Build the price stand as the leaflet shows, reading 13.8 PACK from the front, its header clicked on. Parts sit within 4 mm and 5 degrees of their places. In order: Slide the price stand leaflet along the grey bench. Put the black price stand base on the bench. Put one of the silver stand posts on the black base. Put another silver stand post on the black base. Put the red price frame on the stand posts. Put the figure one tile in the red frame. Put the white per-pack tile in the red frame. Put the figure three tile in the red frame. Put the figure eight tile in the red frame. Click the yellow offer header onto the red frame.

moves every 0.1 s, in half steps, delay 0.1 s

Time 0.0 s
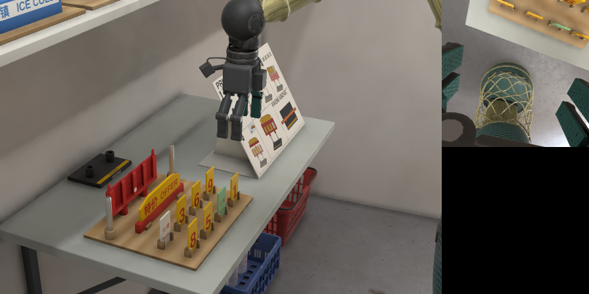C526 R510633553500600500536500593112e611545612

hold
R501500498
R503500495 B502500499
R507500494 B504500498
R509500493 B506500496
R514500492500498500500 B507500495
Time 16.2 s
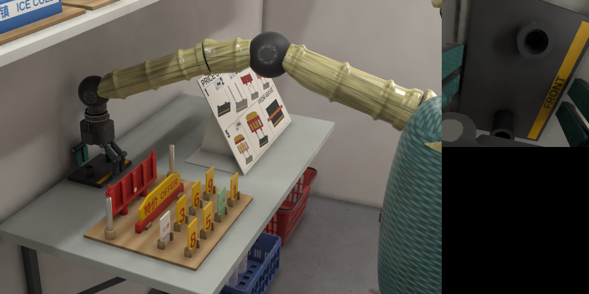C526 R416708645500600500591500458112e531618629

R500510500
R500512500
R500510500
R500512500
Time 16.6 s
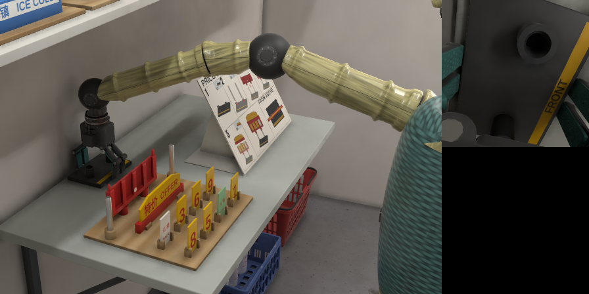C526 R416711645500600500591500458112e531619630

R500512500
R500512500
R499510498
R500500500
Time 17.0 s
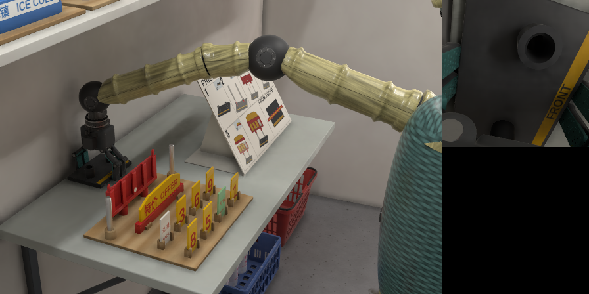C526 R416712645500600500591500458112e531620630

hold
hold
hold
hold
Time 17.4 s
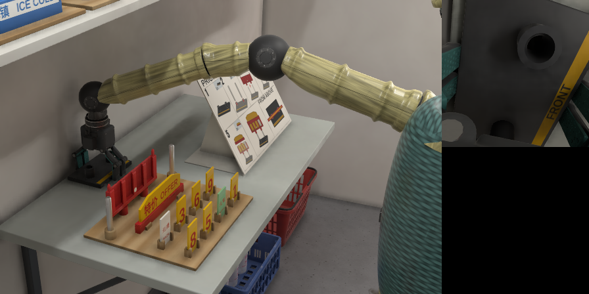C526 R416712645500600500591500458112e531620630

hold
R499498498
R499496498498500501490
R499496498498500501460
R500498500500500500460
R500498500500500500460
hold
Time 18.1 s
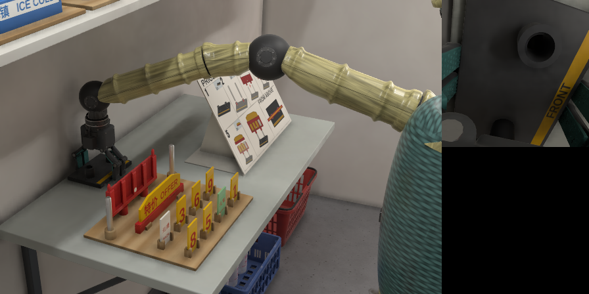C526 R416712645500600500591500458111e531619630

R500500500500500500490
R500500500500500500490
R500500500500500500490
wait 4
R498492501
R498484501
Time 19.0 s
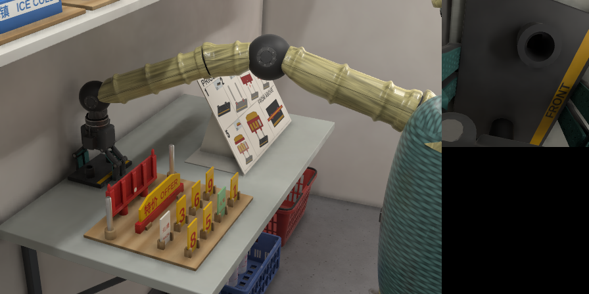C526 R417712645500600500591500458110e531619630

R500470500
R504454498
R509444496
R513436495
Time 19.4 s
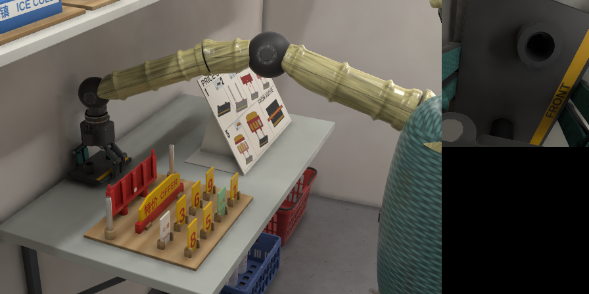C526 R417708645500600499591499458110e531617630

R509448496
R506464498
R504482498
R502484499
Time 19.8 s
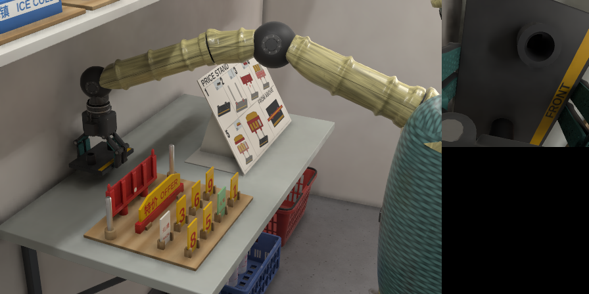C526 R418702644500600499591499458110e533611629

hold
hold
hold
hold
R504486498
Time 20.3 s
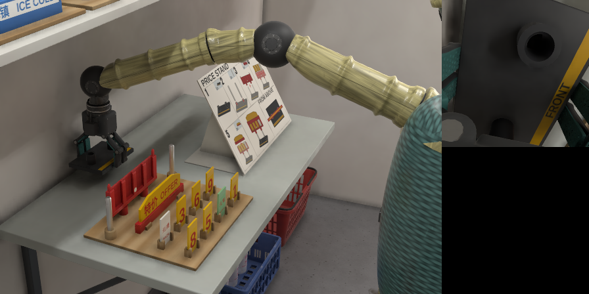C526 R418701644500600499591499458110e534611629

R504484498
hold
hold
hold
R507478495
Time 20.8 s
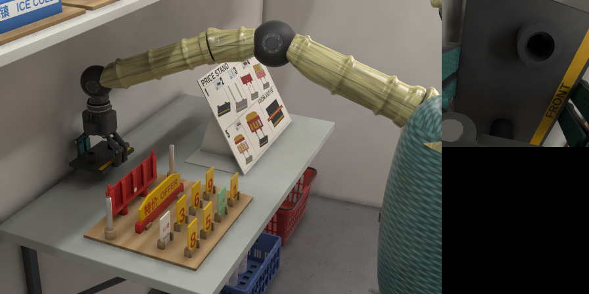C526 R419701644500600499591500458110e534610629

R513466495
R522450491
R531438487
R541426478e538426503
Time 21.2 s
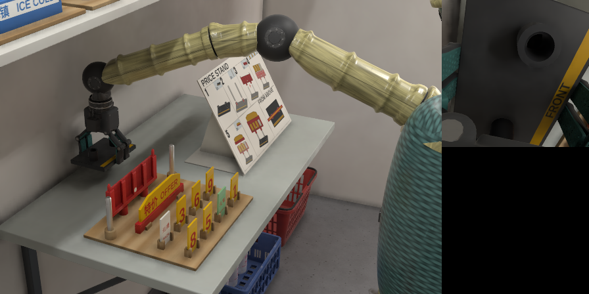C526 R421697643500600500591500458110e536605629

R551420472
R559424464
R564432456
R568446450
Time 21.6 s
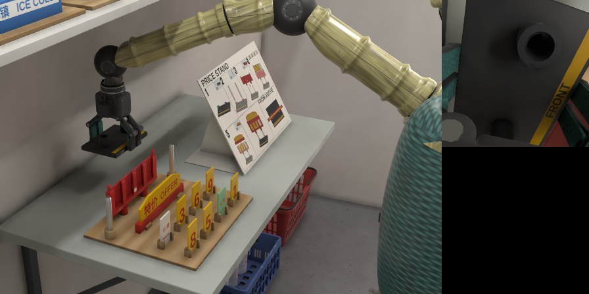C526 R431684638500600500591500458110e546587629

R573460447e553426486
R578472448e554432488
R581478451e553436486
R583482454e553442486
